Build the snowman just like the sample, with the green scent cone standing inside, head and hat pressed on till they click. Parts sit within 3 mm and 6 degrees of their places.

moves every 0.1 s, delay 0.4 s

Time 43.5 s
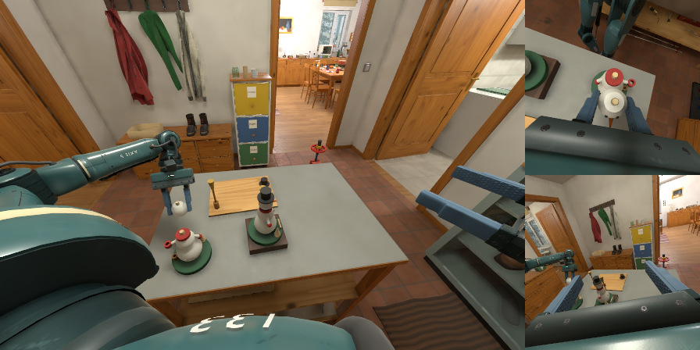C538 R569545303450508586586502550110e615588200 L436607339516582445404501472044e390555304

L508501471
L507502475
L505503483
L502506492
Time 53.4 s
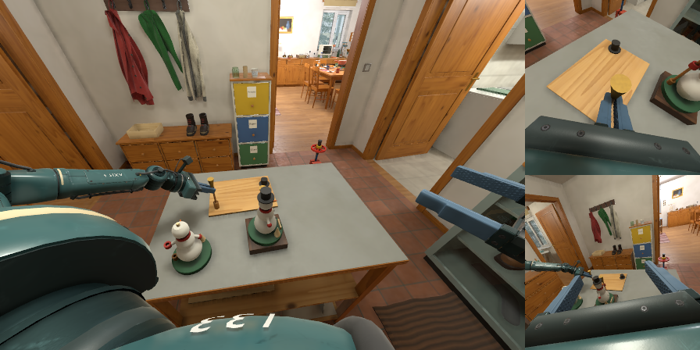C538 R569545303450508586586502550110e615588200 L450618380563563545558501418006e384547298

L480478464500508500500
L476482459500509499500
L475486457500510499500
L475489455500511500500
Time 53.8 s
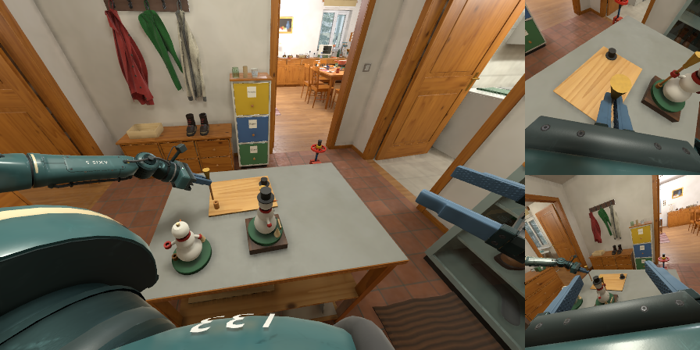C538 R569545303450508586586502550110e615588200 L448606376564564543556500417006e382536294

L475492455500511500500
L474495454500512500500
L474497454499512500500
L474499454499512500500
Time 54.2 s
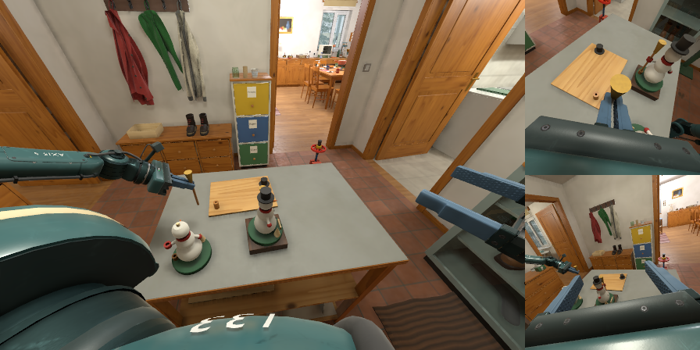C538 R569545303450508586586502550110e615588200 L439598360569563536546501411006e379523281

L474501454500512500500
L474501455500512500500
L474501456499512500500
L479501465499510500500
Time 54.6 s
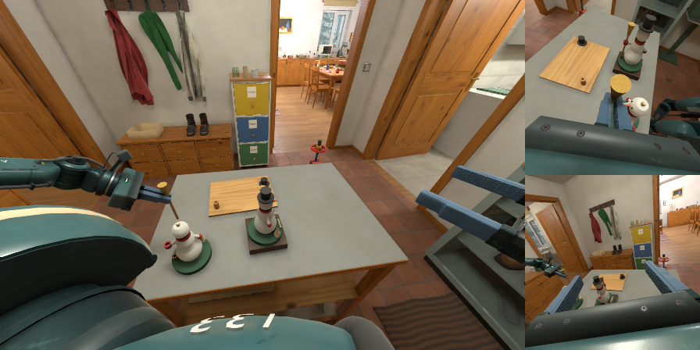C538 R569545303450508586586502550110e615588200 L428595341573564525531501405006e378516267

L486501476499507500500
L492501487
hold
hold
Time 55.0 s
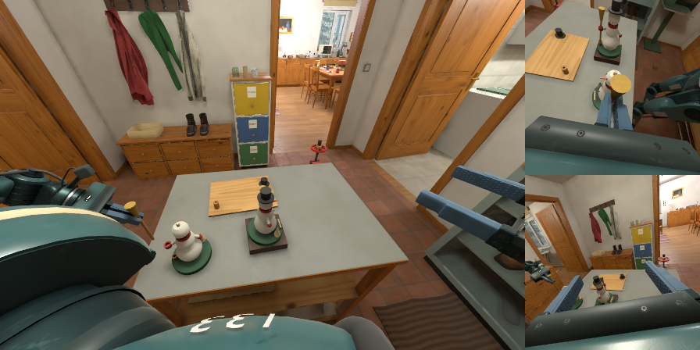C538 R569545303450508586586502550110e615588200 L417595322576564512515501401006e379513257

hold
hold
L507501504
L516501508
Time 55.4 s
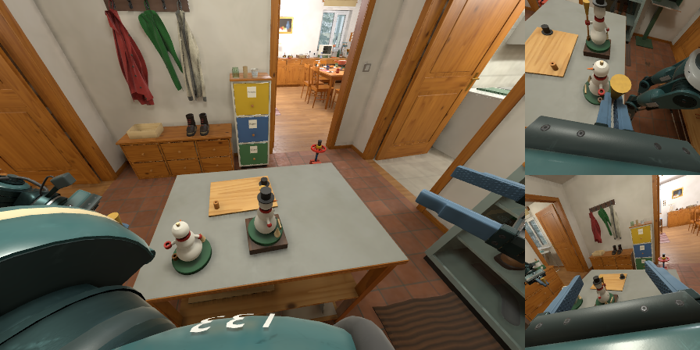C538 R569545303450508586586502550110e615588200 L414595315577564507509501400006e379512254

L524501511
L527501512
L525501512
L521502511
L513505507501500500500
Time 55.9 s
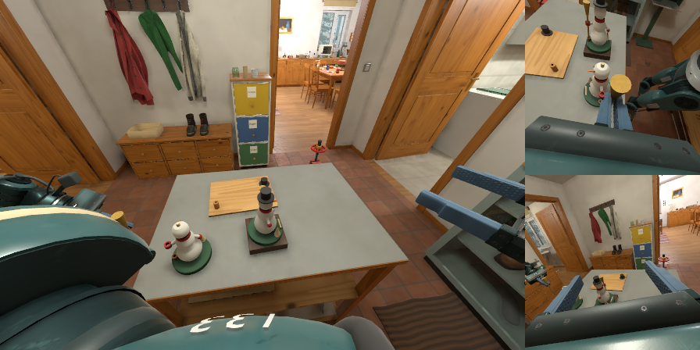C538 R569545303450508586586502550110e615588200 L417596317577564507509501400006e379512256

L505507503
L501508500
L500507500
L500504500
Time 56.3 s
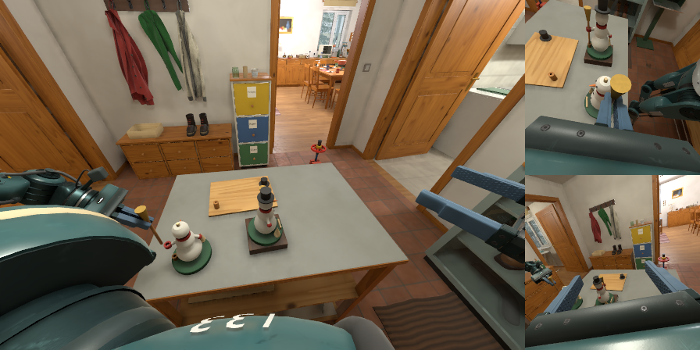C538 R569545303450508586586502550110e615588200 L427596322577564507509500400006e379513260

hold
hold
L500508500
L500516500
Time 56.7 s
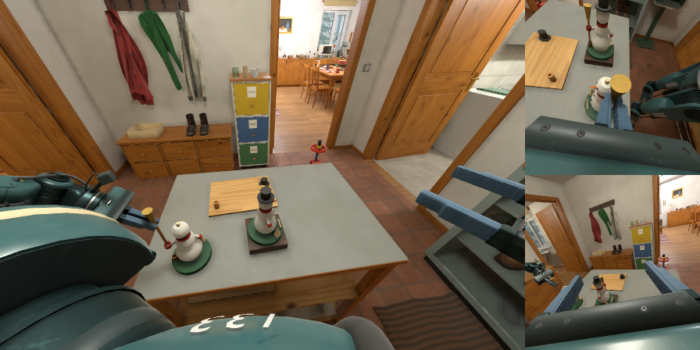C538 R569545303450508586586502550110e615588200 L429599322577564507509501400006e378515262

L499523500
L499526500
L500525500500500501500
L500522500
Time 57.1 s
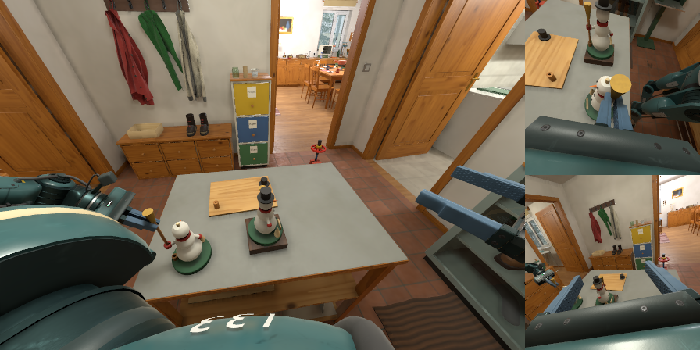C538 R569545303450508586586502550110e615588200 L428601322577564507509501400006e378516263

L500516500
L500511500
L500508500
L500507500
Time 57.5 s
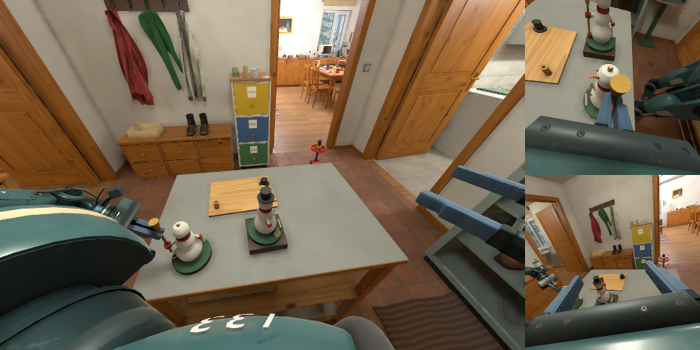C538 R569545303450508586586502550110e615588200 L428611322577564507509501400006e377521268

L500505500
hold
hold
hold
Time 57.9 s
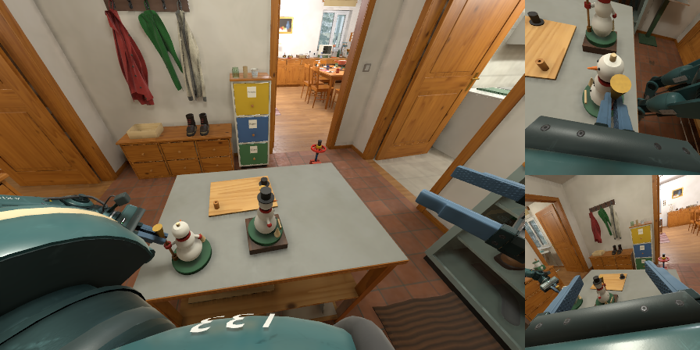C538 R569545303450508586586502550110e615588200 L428616322576564507509501400006e376524270

L500503500
L499506500500500500514
L499505500
L500502500
hold
